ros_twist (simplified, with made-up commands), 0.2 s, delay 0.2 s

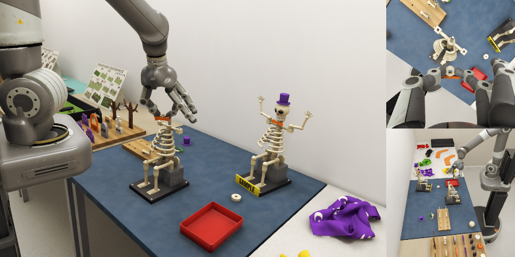R 435 51 328, 21 15 -97, 72 -69 5, 18, tips 0 -22 175, 30 99 175, 0 19 177, -30 106 171. Base. Camera -13 -755 636, 54 76 -37, 82 -56 5

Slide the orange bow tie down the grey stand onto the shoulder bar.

twist: {linear: {x: 0.075, y: 0.072, z: 0.047}, angular: {x: -0.01, y: 0.01, z: -0.95}}
gripper: {position: 0.003}
thumb: {thumb_x: 0.000, thumb_y: 0.000, thumb_z: 0.000}
index: {index_x: 0.000, index_y: 0.000, index_z: 0.000}
middle: {middle_x: 0.000, middle_y: 0.000, middle_z: 0.000}
ring: {ring_x: 0.000, ring_y: 0.000, ring_z: 0.000}
cmd_vel: {linear: {x: 0.000, y: 0.000}, angular: {z: 0.00}}
